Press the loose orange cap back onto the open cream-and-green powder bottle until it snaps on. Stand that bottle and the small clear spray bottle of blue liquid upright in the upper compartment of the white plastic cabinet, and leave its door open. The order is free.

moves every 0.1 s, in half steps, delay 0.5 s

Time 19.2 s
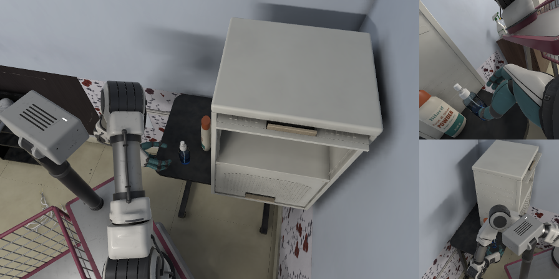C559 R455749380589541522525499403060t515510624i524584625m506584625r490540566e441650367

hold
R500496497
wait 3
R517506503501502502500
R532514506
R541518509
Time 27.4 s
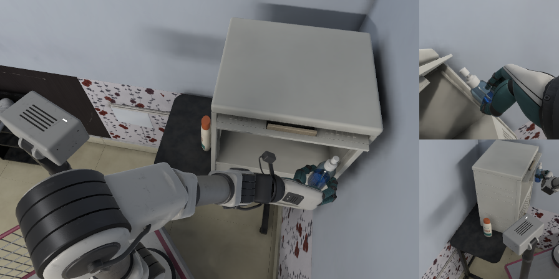C559 R567671324564541565571500430038t516520624i523572625m506572625r490543556e457585272

R477506544500464500500
R473494542500464500500
R474490539500462500500
R478492534500462500500
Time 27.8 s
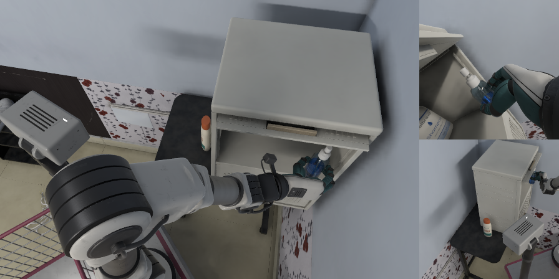C559 R567676334548541577585500447038t516520624i523572625m506572625r490543556e463586278

R482500533500464500500
R491508546500466497500
R504514559499468498500
R510518557500474500500
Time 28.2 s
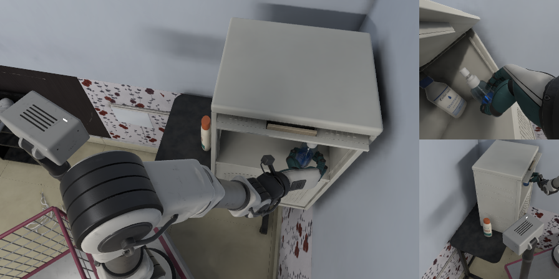C559 R563678343530541586595500467038t516520624i523572625m506572625r490543556e466587279

R508520541500482500500
R504522522
R501518509502498499500
R498512501
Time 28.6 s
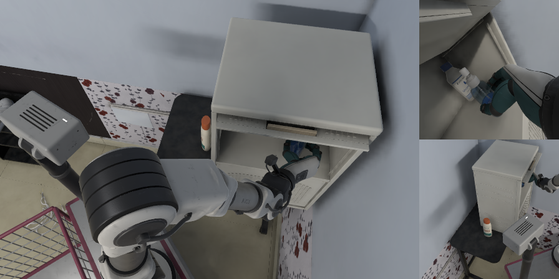C559 R559679353504541591600500496038t516520624i523572625m506572625r490543556e471588281

R497502500
Rt501528492i500486496m499487495
hold
Rt501522495i499489498m499490497
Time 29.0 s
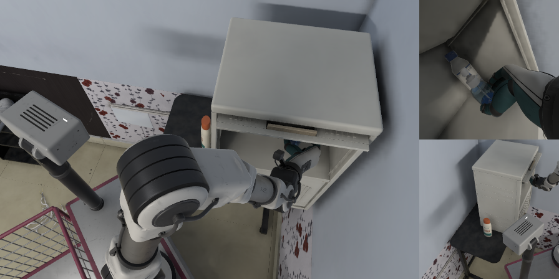C559 R560684360494541591600500507038t516520624i523572625m506572625r490543556e480591288

Rt500507499i499497500m500497499
R497496502t500499500i499501500m500501500
Rt500497500i499503500m501503500
Rt500495500i499505500m500505500
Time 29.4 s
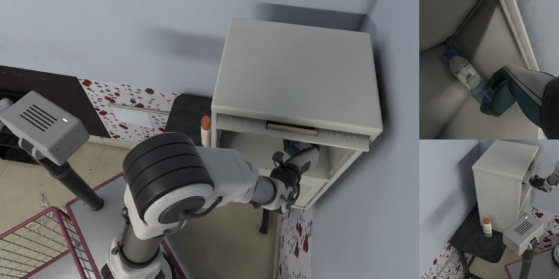C559 R561685360494540591600500507038t516520624i524572625m506572625r490543556e482592289

R497496500t500489500i499512500m500512500r500498504
Rt500491500i500510500m500510500r500499505
Rt499495500i500506500m500506500r500499505
Rr500499506
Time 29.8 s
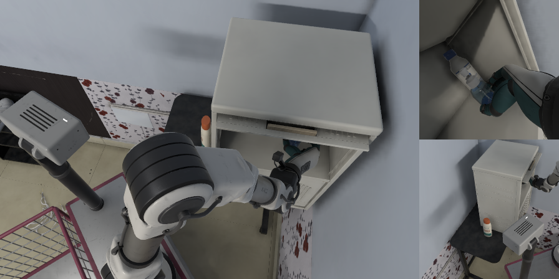C559 R561685360494541591600500507041t516518624i524573625m506574625r490543556e482592289

hold
Rt500501500r500499504
hold
R498496497
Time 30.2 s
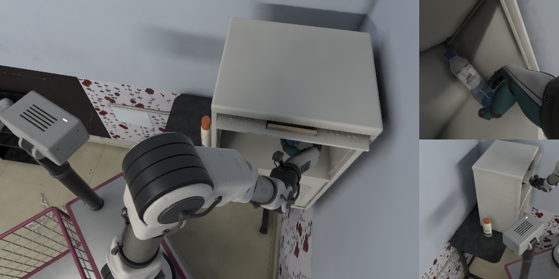C559 R561685360494541591600500507059t516510624i523583626m506583625r490542559e482592289

R499496486
R499496471
R501494460
R500492456
R500492463
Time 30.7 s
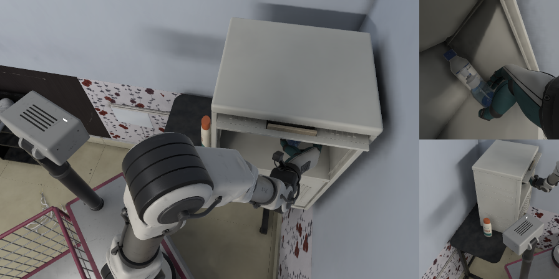C559 R561685360494541591600500507061t515509624i523585626m506585625r490540566e482592289

R498494474
R499496488
hold
hold
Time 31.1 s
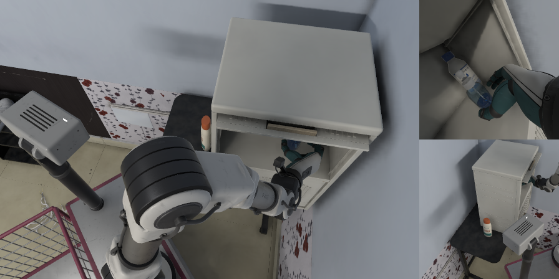C559 R561685355494541591600500507061t515509624i523585626m506585625r490540566e481591287

hold
R479492488498494501500
R459488478495488504500
R437480464494480505500
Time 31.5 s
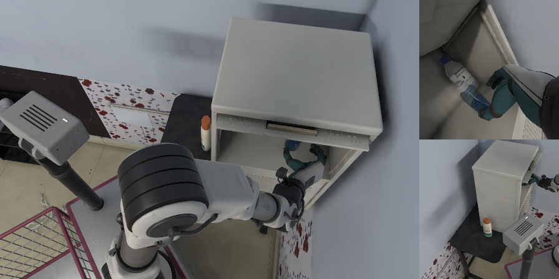C559 R561684349494541591600500507061t515509624i523585626m506585625r490540566e481591284

R421476459492474506500
R410472454490472507500
R404472461489470508500
R399470467489468508500
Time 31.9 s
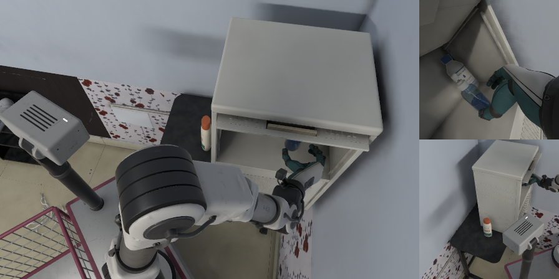C559 R559684348491541591600501509061t515509624i523585626m506585625r490540566e480590283

R398470473488466507500
R400470479486466508500
R397468481484468509500
R395470485484468509500
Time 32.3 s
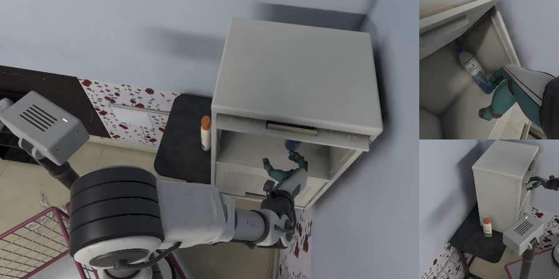C559 R545680340476545586597505524060t515509624i523585626m506585625r490540566e468587275

R393470486484466509500
R394472493484466509500
R391472500484468509500
R392474512487470509500e447514465
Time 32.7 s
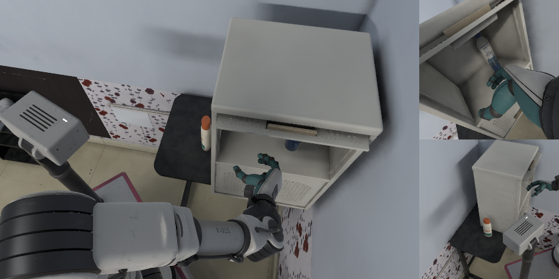C559 R523674334455550574588513545060t515509624i523584626m506585625r490540566e452585266

R393476523487470509500
R398482540490474507500
R407488556495480506500
R416494571501486504500
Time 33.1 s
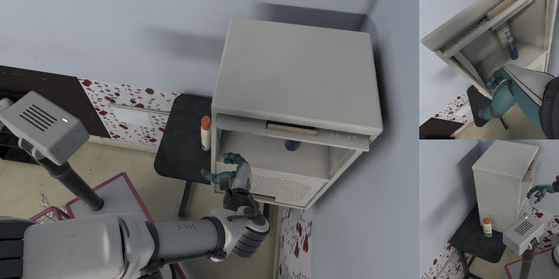C559 R498668330435554553573526563060t515509624i523584626m506585625r490540566e436587259

R426498581505492504500
R436502589508498504500
R445504595511504505500
R455506597512508506500
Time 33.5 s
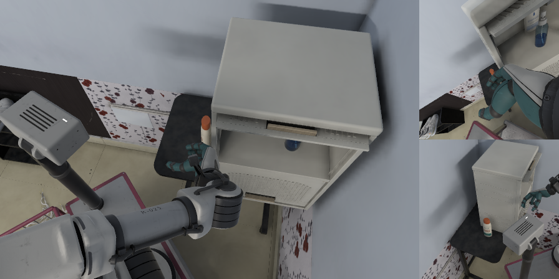C559 R479665334424554537560535572060t515509624i523585626m506585625r490540566e426589253

R465510595515512507500
R476512592516516508500
R484514586515518511500
R495518578514520512500
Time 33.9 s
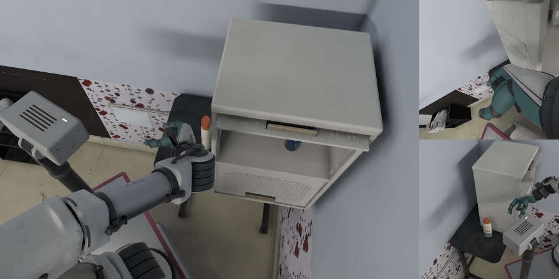C559 R462665353420551533554535577060t515509624i523585626m506585625r490540566e427589252

R503522572514522512500
R511528566513524511500
R519532560509526509500
R530540548504528505500
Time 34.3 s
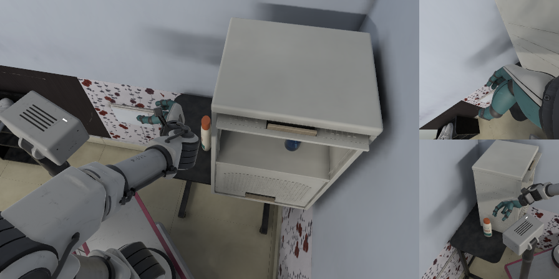C559 R455667372421543543558530576060t515509624i523585626m506585625r490540566e437586259

R537546537501528502500
R540550531500530500500
R538550529496530498500
R535546524495528496500
